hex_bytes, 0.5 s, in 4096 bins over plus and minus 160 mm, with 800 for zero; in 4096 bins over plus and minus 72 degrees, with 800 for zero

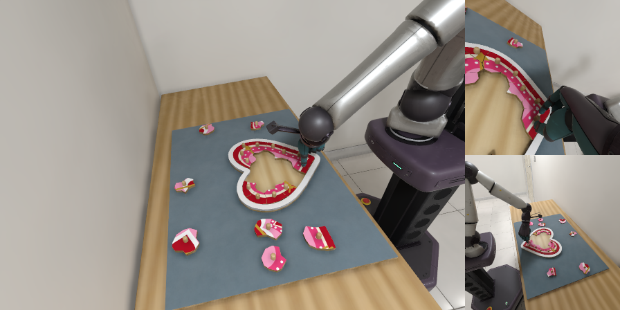R 170 515 560, -1 100 0, 29 0 96, 8, tips 15 31 124, 15 62 125, 7 45 65, -10 42 58, -21 41 52. Base. Camera 561, -7 64 76, 99 11 0

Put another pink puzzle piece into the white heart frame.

ADCB186F48027FD649D997FF7F28018018128057F98068468017FB82E7F77F284C800800800
